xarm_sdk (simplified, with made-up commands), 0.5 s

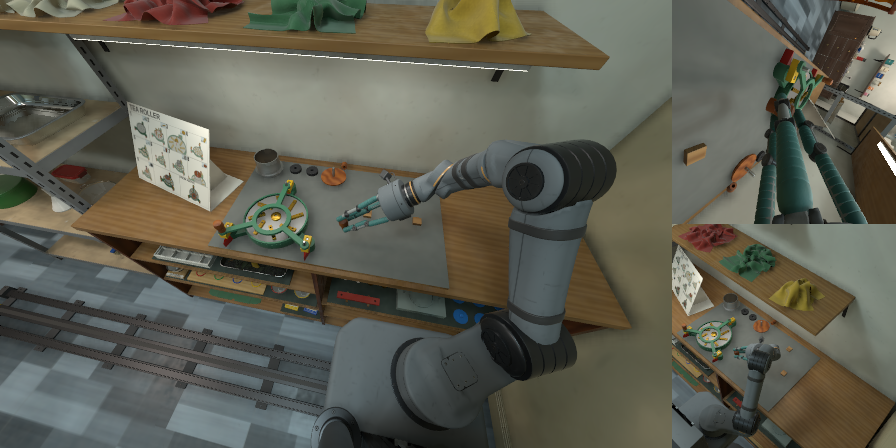R 423 228 122, -12 78 -61, -89 18 41, 30. Base. Camera 12 182 675, 58 11 -81, 18 -98 0
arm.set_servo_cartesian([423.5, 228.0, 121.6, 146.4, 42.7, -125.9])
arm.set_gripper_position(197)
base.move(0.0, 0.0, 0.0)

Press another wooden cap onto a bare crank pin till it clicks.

arm.set_servo_cartesian([360.9, 321.5, 143.6, 130.2, 53.8, -135.8])
arm.set_gripper_position(121)
